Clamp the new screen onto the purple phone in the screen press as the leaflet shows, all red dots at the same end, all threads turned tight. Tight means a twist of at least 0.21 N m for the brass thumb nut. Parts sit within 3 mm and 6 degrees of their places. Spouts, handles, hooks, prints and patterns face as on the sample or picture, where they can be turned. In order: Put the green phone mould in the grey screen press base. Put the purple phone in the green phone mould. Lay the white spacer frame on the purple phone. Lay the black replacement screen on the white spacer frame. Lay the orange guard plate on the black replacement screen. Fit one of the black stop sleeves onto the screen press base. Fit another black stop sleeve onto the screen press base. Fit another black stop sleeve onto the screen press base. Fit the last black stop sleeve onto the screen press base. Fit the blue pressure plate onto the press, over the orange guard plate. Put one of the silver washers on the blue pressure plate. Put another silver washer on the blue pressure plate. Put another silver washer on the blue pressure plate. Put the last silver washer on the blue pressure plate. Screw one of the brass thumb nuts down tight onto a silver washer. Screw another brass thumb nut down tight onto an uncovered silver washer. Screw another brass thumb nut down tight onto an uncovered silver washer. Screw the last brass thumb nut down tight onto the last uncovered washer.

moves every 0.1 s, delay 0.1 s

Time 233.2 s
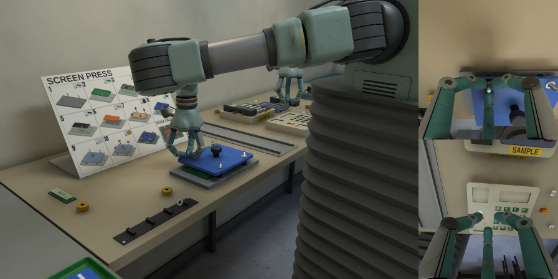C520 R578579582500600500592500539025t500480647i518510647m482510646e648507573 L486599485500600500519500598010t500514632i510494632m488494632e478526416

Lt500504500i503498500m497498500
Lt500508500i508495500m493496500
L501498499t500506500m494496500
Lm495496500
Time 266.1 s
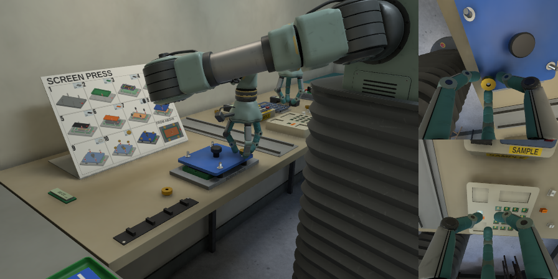C520 R578579582500600500592500539025t500480647i518510647m482510646e648507573 L527594487500600500405500532035t500525646i522488647m478487646e481534433

L501499500500422500500
L501499499500422500500e509522499
L501499499500429500500
L501499499500439500500
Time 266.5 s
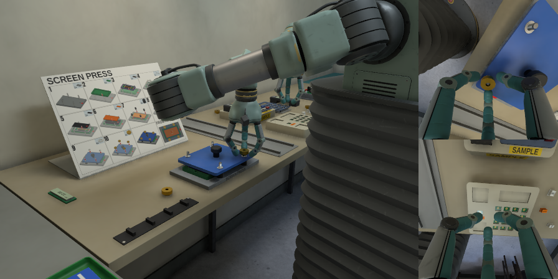C520 R578579582500600500592500539025t500480647i518510647m482510646e648507573 L527594487500600500413500451035t500525646i522488647m478487646e483542432

L501499499500458500500e504509501
L501499499500476500500
hold
hold
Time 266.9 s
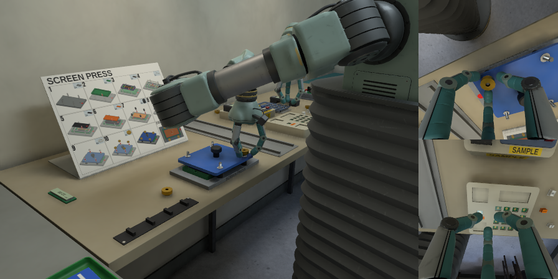C520 R578579582500600500592500539025t500480647i518510647m482510646e648507573 L527594487500600500444500417035t500525646i522488647m478487646e485546431

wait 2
Lt500497500i497501500m502501500
Lt500496500i495502500m504502500
Lt500496500
Lt500496500i496503500m504502500
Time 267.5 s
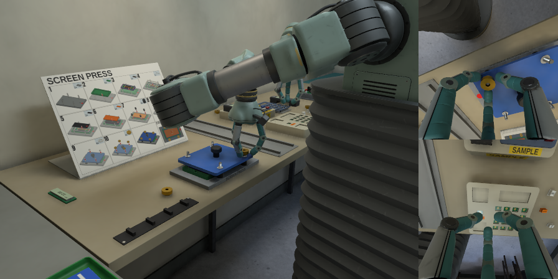C520 R578579582500600500592500539025t500480647i518510647m482510646e648507573 L527594487500600500445500417029t500522646i519489647m480489646e485546431

Lt500496500i496503500m504502500
Lt500496500i495503500m504502500
Lt500498499i495503498m504502498
Lt500494497i490505495m509505495
L500499500500502500500t500490495i486508491m514508492
